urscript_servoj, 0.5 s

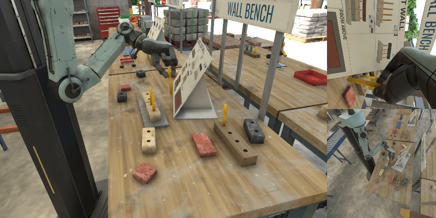R joints -58 -15 136 -63 -94 -3, 403 109 1065, 38 -70 -61, 91 40 11, 0, tips 19 41 149, 22 68 150, 8 53 83, -13 50 73. Torso joints 752. Base. Camera 512 -701 1359, -15 86 -49, 99 15 -4
servoj([-1.0201, -0.2605, 2.3737, -1.0991, -1.6362, -0.0480])
rq_move(254)
set_thumb([0.019, 0.041, 0.149])
set_index([0.022, 0.068, 0.150])
set_middle([0.008, 0.053, 0.083])
set_ring([-0.013, 0.050, 0.073])
set_torso([0.752])
set_base([0.000, 0.000, 0.0000])

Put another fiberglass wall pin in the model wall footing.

servoj([-1.4271, -0.4020, 2.3841, -1.1360, -1.6875, 0.1216])
set_thumb([0.020, 0.045, 0.148])
set_index([0.023, 0.063, 0.149])
set_base([0.000, 0.000, -0.0001])
